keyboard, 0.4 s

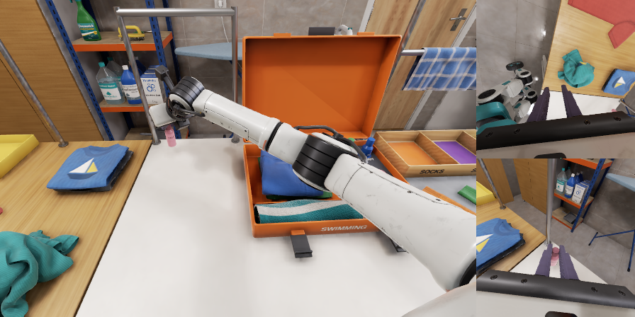R -223 360 598, -46 64 62, 81 0 59, 17. L -440 249 28, 18 96 23, -42 -14 89, 31. Base. Head -24 40. Camera 1271, 0 64 77, 100 0 0

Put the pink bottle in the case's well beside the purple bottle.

R> d41 r27 s36 e2 x4
